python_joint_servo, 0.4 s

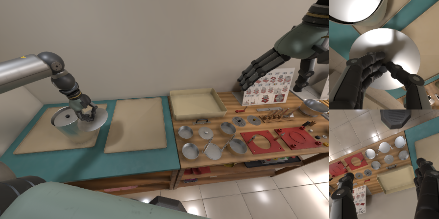R joints 158 29 -134 101 -82 54 52, 472 -237 549, 0 0 -100, 0 100 0, 126, tips 0 -75 145, 23 74 147, 0 74 147, -23 74 147. L joints 116 74 -121 97 -83 6 -97, 466 501 241, 1 -1 -100, 89 -46 1, 8, tips 0 12 144, 23 -7 145, 0 -13 147, -23 -9 145. Torso joints 887. Base. Camera 133 16 753, 66 12 -74, 18 -98 0
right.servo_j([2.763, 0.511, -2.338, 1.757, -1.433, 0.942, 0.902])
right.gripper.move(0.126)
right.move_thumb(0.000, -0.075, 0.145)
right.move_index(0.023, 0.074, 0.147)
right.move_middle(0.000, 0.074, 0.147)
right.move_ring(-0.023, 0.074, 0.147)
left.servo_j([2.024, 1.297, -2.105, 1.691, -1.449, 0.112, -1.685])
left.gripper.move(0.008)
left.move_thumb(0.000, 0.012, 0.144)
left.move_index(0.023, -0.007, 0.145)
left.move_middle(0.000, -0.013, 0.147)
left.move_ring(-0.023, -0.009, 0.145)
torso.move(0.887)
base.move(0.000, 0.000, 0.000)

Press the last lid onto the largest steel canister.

right.servo_j([2.761, 0.512, -2.337, 1.759, -1.431, 0.939, 0.905])
left.servo_j([2.195, 1.331, -2.299, 1.450, -1.465, 0.155, -1.985])
left.gripper.move(0.000)
left.move_thumb(0.000, 0.004, 0.140)
left.move_index(0.023, -0.005, 0.144)
left.move_middle(0.000, -0.004, 0.143)
left.move_ring(-0.023, -0.005, 0.143)
torso.move(0.888)
